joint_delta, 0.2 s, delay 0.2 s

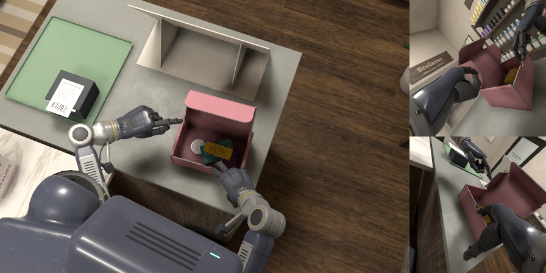R joints 40 -23 -50 116 20 -71 -55, 336 7 962, 10 15 -98, 55 81 18, 96, tips 15 -12 123, 24 105 124, 6 106 125, -10 40 66, -22 39 60. L joints 30 -4 17 96 79 -90 -89, 403 246 993, 49 -43 -76, -55 52 -65, 0, tips 32 -78 94, 28 -110 121, 5 -40 64, -10 -38 59, -22 -38 55. Torso joints 724. Base. Camera 80 -52 2096, 30 15 -94, 46 -89 0

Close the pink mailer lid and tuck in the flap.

R502510485488474492520492t500501500i499486504m501497500r500500500l500500500 L523568532467455413514500t500500500i501500500m500500500r500501500l500501500 B500500500
